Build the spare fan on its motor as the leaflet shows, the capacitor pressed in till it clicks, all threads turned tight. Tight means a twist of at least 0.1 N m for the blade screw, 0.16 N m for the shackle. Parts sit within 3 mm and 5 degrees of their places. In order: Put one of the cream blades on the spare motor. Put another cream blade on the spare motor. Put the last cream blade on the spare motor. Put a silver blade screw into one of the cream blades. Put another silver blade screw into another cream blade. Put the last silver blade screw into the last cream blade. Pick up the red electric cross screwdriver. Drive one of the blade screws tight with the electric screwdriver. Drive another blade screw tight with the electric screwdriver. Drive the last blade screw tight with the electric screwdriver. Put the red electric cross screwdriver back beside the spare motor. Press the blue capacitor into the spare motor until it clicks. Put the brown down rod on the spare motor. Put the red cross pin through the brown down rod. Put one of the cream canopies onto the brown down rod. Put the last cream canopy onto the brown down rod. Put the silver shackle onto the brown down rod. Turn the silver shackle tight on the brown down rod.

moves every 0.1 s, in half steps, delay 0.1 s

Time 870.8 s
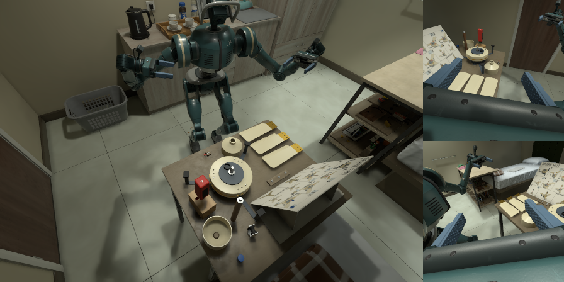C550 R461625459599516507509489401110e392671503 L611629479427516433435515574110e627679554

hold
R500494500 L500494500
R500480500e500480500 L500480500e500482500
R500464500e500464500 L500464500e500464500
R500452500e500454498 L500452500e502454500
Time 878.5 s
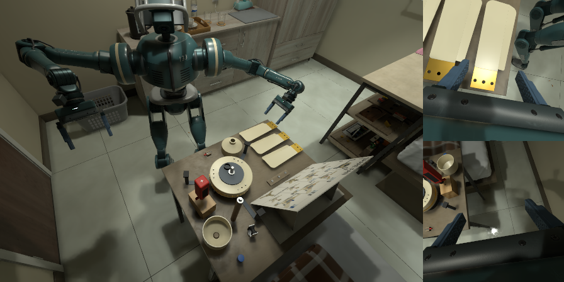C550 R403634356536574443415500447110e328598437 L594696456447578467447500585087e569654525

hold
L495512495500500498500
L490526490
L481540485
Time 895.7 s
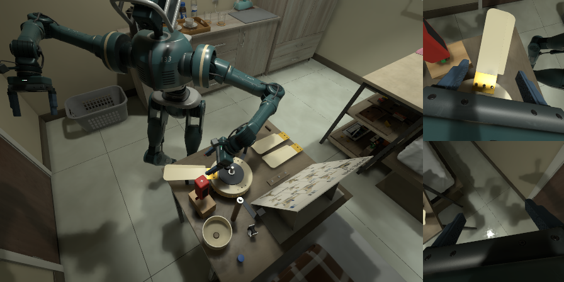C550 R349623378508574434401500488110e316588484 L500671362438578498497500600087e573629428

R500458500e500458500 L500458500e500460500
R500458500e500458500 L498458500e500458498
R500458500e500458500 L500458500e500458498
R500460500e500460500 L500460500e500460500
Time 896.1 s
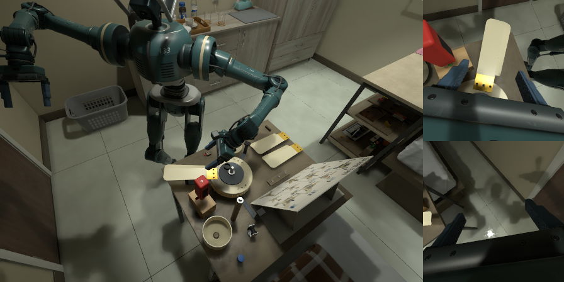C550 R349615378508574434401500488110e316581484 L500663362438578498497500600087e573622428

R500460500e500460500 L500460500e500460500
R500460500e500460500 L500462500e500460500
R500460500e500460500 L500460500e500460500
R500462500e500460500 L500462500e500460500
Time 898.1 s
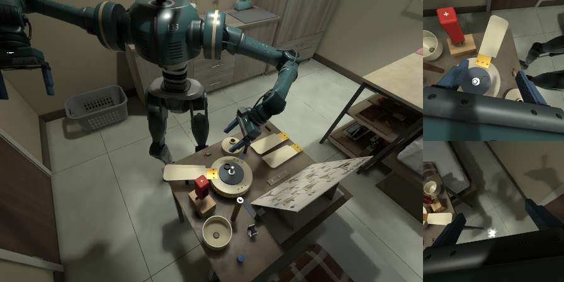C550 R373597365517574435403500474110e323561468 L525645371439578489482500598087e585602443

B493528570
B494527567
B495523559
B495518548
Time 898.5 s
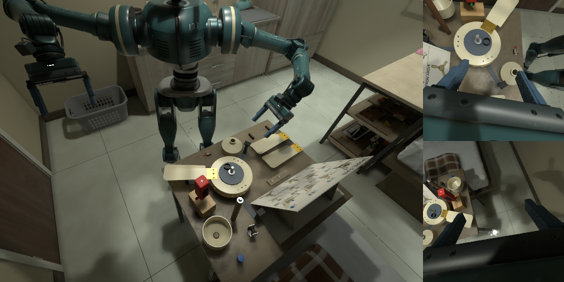C550 R414597352531574441412500453110e344561438 L560645392443578475461500592087e604602479

B497513534
B498507518
hold
hold
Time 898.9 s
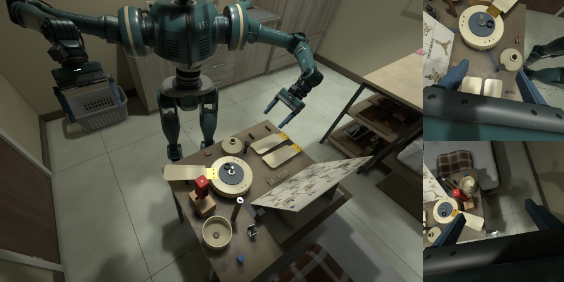C550 R426597350535574443415500447110e351561431 L570645400445578471455500589087e607602490

hold
hold
hold
hold
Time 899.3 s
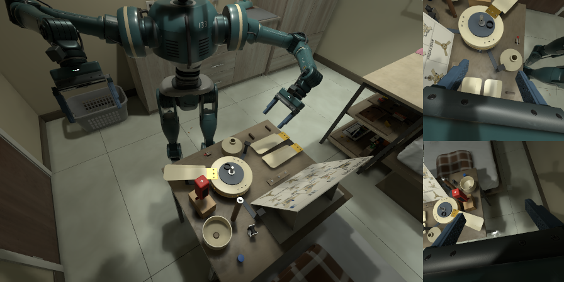C550 R425597350535574443415500447110e350561432 L569645399445578472455500589087e607602489

hold
L515514503
L532532508502498498500
L553552512503498495500
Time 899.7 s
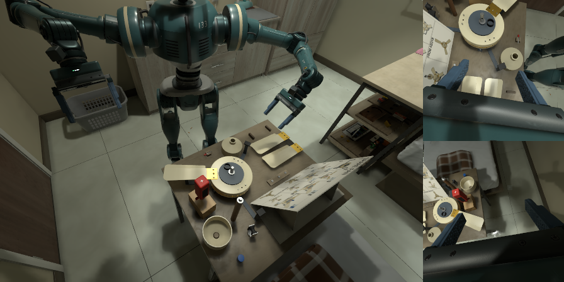C550 R425597350535574443415500447110e350561432 L571647400445579472455500589087e607601490

L568568516503496493500
L575578518505496493500
L577578518504496491500
L579578518504496491500
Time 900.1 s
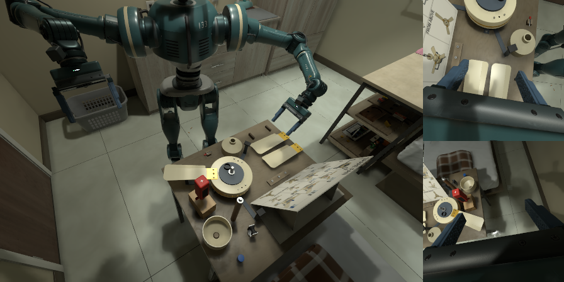C550 R425597350535574443415500447110e350561432 L586662403449582473452500588087e606602492

L579580520504496491500
L579578518505496493500
L579580518505496493500
L576576516502496491500
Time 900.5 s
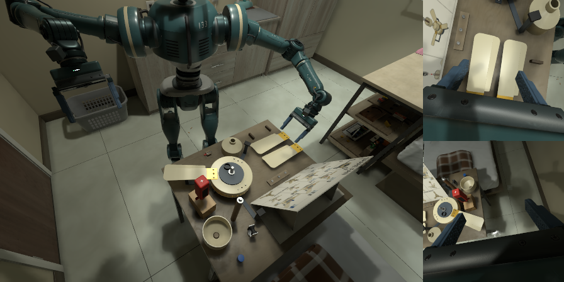C550 R425597350535574443415500447110e350561432 L603679408454585474450499586087e604610490

L572572517502496491500
L558558514503498493500
L540540509503498495500
L521520504
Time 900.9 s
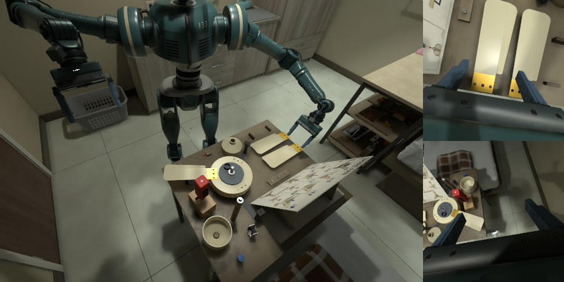C550 R425597350535574443415500447110e350561432 L617694411459588475448500585087e601620484

hold
hold
hold
hold
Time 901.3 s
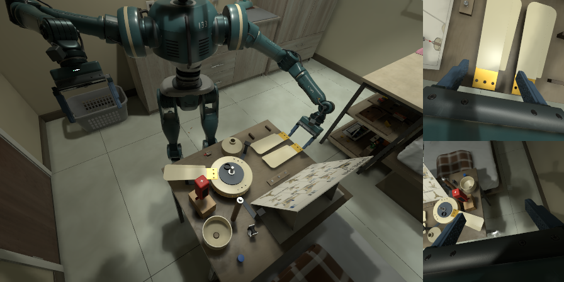C550 R425597350535574443415500447110e350561432 L618695412460588475448500585087e601620483

hold
L497512496
L493526493
L484544491
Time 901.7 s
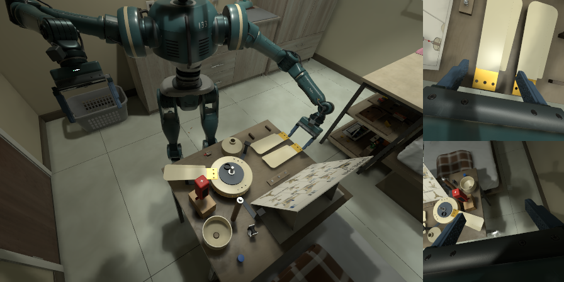C550 R425597350535574443415500447110e350561432 L618697411460588475448500585087e600621483

L479554488500500498500
L477554486
L481544487
L486530492
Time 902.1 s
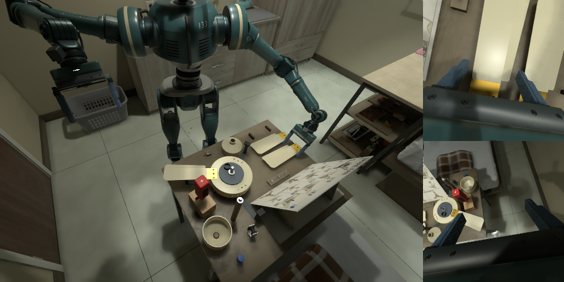C550 R425597350535574443415500447110e350561432 L613707408460588475448500585087e597626479

L491518496
hold
L500502498
hold
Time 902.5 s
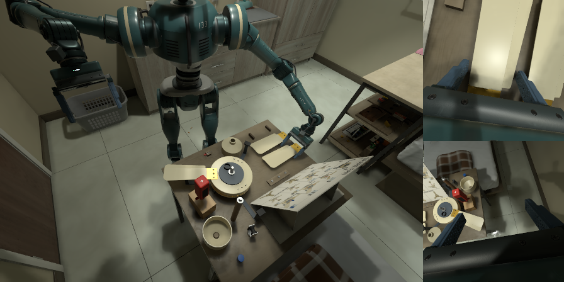C550 R425597350535574443415500447110e350561432 L612711408460588475448500585087e595629477

hold
L498500500500500500460
L498500500500500500460
L500500502500500500460
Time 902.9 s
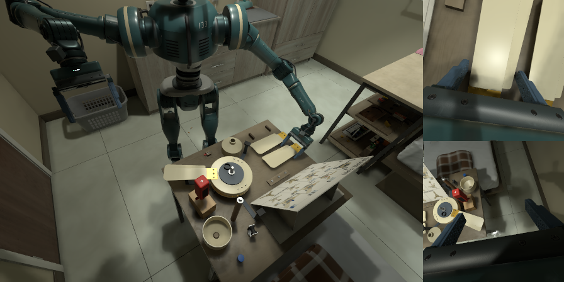C550 R425597350535574443415500447110e350561432 L611711408460588475448500585078e595629477

L502500500500500500460
L500500500500500500490
L500500500500500500490
L500500500500500500490
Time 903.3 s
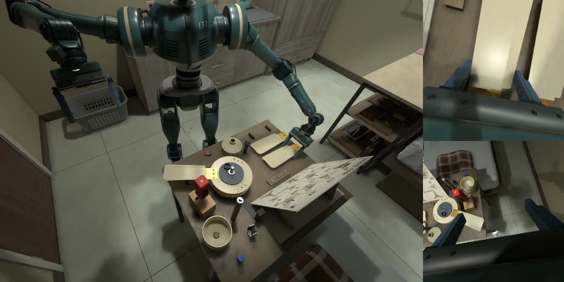C550 R425597350535574443415500447110e350561432 L612711408460588475448500585075e595629477

hold
hold
hold
hold
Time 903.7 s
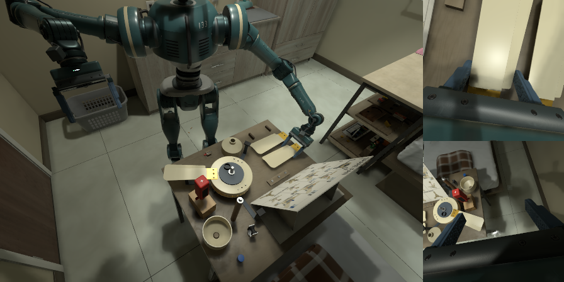C550 R425597350535574443415500447110e350561432 L612711408460588475448500585075e595629477

hold
hold
hold
hold
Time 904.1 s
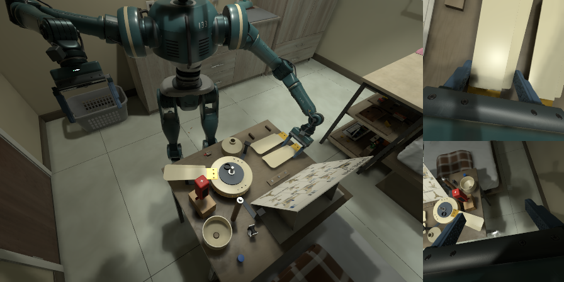C550 R425597350535574443415500447110e350561432 L612711408460588475448500585075e595629477

L500488498
L498472498
L498450498500498500500
L497432494500496502500
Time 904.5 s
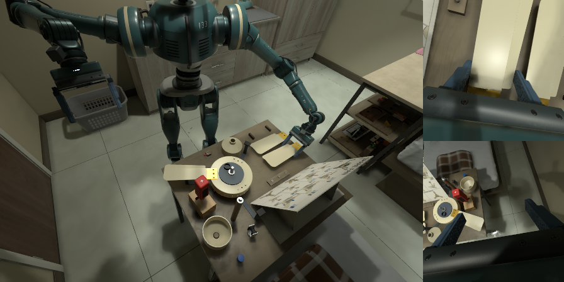C550 R425597350535574443415500447110e350561432 L611705407461589475447500585075e597626480

L491418483500490502500
L482412471500484500500
L477406464500480500500e518464519
L476404460500478502500
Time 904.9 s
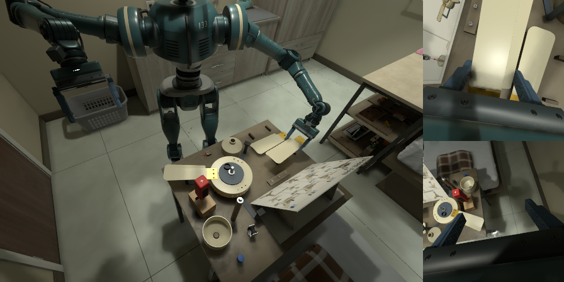C550 R425597350535574443415500447110e350561432 L608686401464589471438500579075e602617485

L476404458498478502500
L475402456498476500500
L476402458500476500500
L475402456500476500500
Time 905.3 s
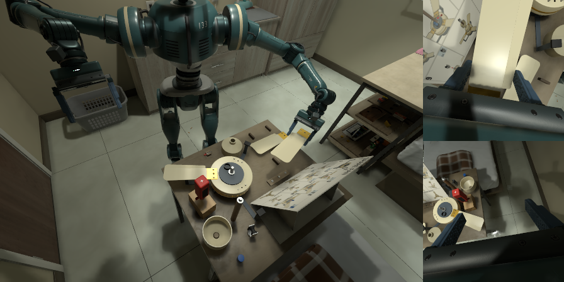C550 R425597350535574443415500447110e350561432 L604668393469589466427500568075e604612485

L471410457498476500500
L470422459498474502500
L462444460500470502500
L454468460500466500500
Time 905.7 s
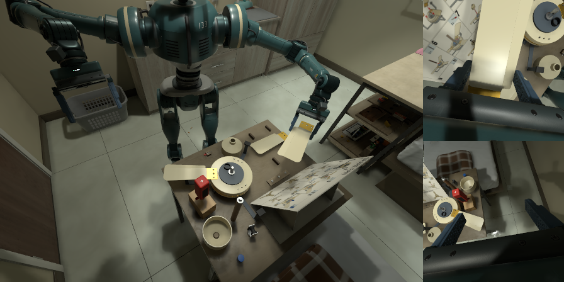C550 R425597350535574443415500447110e350561432 L596649383477589460414500551075e606608480

L448488461498464500500
L446496463498464500500
L444500464498462500500
L442500464498462502500
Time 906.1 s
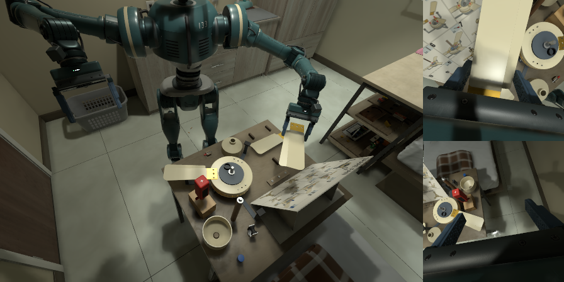C550 R425597350535574443415500447110e350561432 L584647375489588454403501525075e603614472

L443500466500462502500
L443500466500462500500
L443506468498462500500
L442518474498464500500
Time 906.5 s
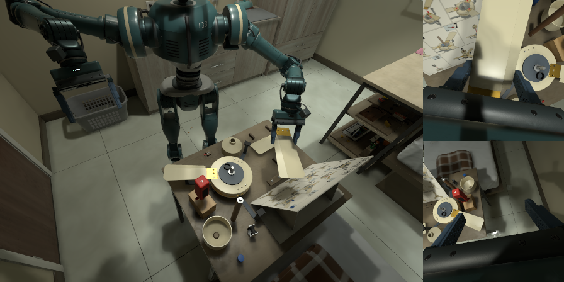C550 R425597350535574443415500447110e350561432 L572648367502588453400500497075e597621460

L440536483498466500500
L437552489500466500500
L436566496500466500500
L435570498500466500500
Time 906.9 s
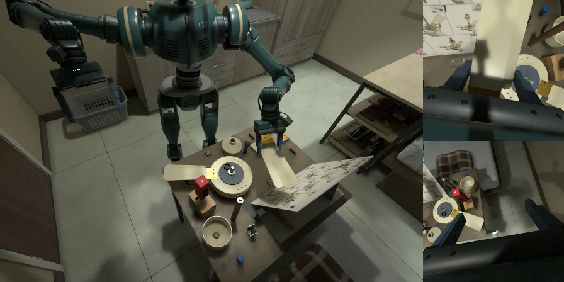C550 R425597350535574443415500447110e350561432 L560656365512588455403501474075e590628453

L435570500498468500500
L439564499498470500500e460520471
L451552501500476500500e478498470
L469534500500484500500e489494476
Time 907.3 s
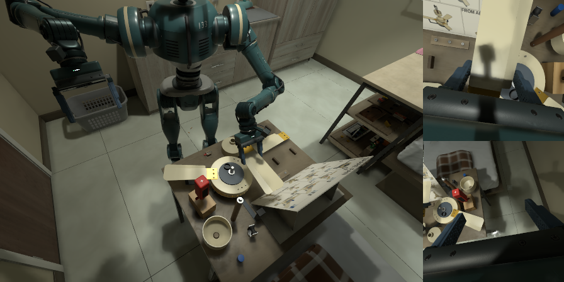C550 R425597350535574443415500447110e350561432 L547671365523588459412501453075e579636447

L484520501500492502500e493498487
Le497498496
hold
hold
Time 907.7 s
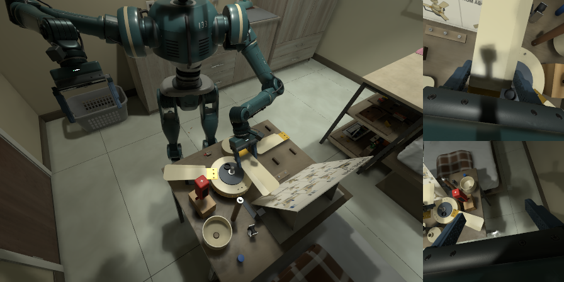C550 R425597350535574443415500447110e350561432 L544675365524588460415500448075e578635444

L491498483e496490480
L479496463e490478459
L468496441500502498500e478466439
L465498423500504498500e463470434
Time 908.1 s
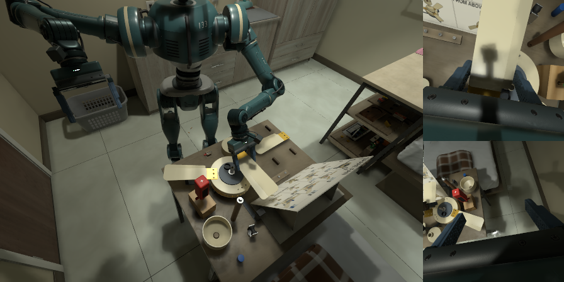C550 R425597350535574443415500447110e350561432 L541674359525588460415500448075e577633440

L479504412498506500500e460468436
L497510409e463466446
L518520413498502500500
L528536421
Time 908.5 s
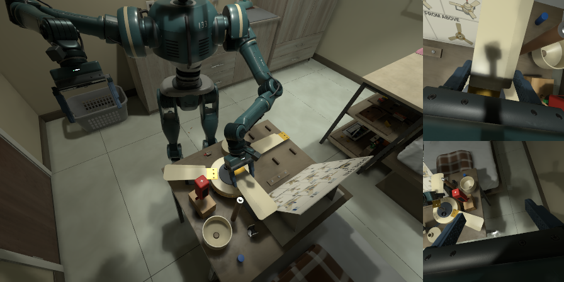C550 R425597350535574443415500447110e350561432 L538677338524588459413501451075e566624424

L532550441
L530558464500496500500e466498482
L524548485500492500500e479496488
L518530497498492500500e491498494
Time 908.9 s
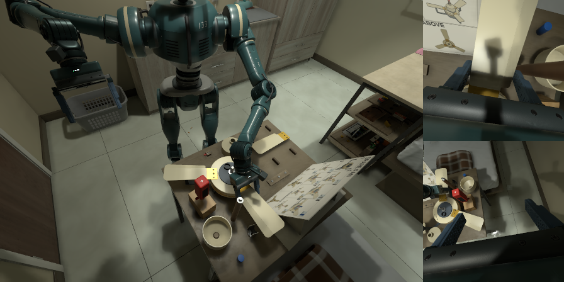C550 R425597350535574443415500447110e350561432 L544688329524588460414501449075e558623419

L509516502500494500500e498500498
L507506503500496500500e498502500
Le500502500
hold
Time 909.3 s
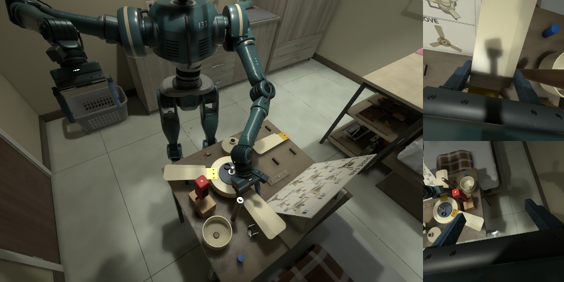C550 R425597350535574443415500447110e350561432 L545690329525588460415500447075e558623419

hold
L500500500
hold
L500504500
